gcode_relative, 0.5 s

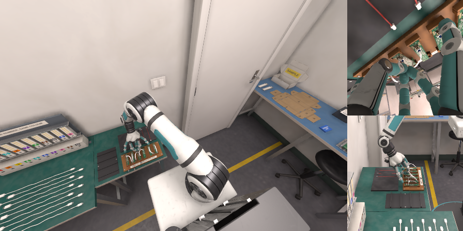R 475 255 856, -55 4 -83, -83 2 55, 0, tips 0 -6 143, 89 -29 145, 6 6 144, -6 6 144, -89 -29 145. Base. Camera 13 158 1731, 58 -26 -77, -40 -92 0

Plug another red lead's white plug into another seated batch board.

G91 G1 X-1.3 Y3.3 Z-1.2 A-3.2 B-2.9 C0.9 S0.0
